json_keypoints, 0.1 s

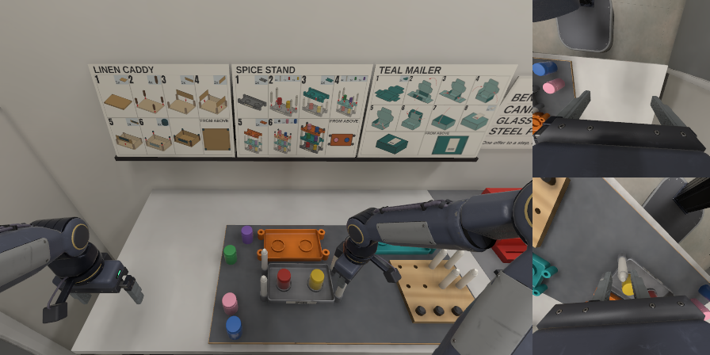R 386 -216 136, 0 1 -100, -69 72 1, 33. L 298 348 217, 0 0 -100, 0 100 0, 110. Base. Head 0 41. Camera 56 0 787, 75 0 -66, 0 -100 0
{"right": {"points": [386.2, -217.1, 255.9, 404.2, -235.5, 135.8, 367.6, -197.1, 136.1]}, "left": {"points": [298.3, 347.7, 337.5, 298.1, 412.8, 217.5, 298.1, 282.8, 217.5]}, "base": [0.0, 0.0, 0.000], "head": [0.001, 0.716]}

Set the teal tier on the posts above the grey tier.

{"right": {"points": [407.2, -232.8, 278.0, 419.1, -247.4, 157.9, 394.8, -216.7, 158.1]}, "left": {"points": [298.6, 347.6, 337.4, 298.3, 412.7, 217.5, 298.3, 282.7, 217.4]}, "head": [-0.002, 0.717]}
